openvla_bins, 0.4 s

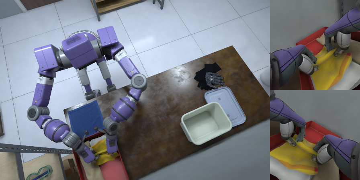R -246 403 1099, 20 30 93, 50 79 -36, 1, tips 17 41 122, 23 58 124, 6 57 123, -10 43 56. L -161 372 1110, -17 43 89, -22 -89 39, 1, tips 16 -41 122, 23 -57 125, 6 -56 124, -10 -43 55. Base. Camera 1200, 0 -35 -94

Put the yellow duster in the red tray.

129 130 128 128 128 129 0 128 124 130 128 130 129 128 129 129 128 127 130 128 127 128 128 128 128 0 128 128 128 128 128 128 128 128 128 128 128 128 128 128 128
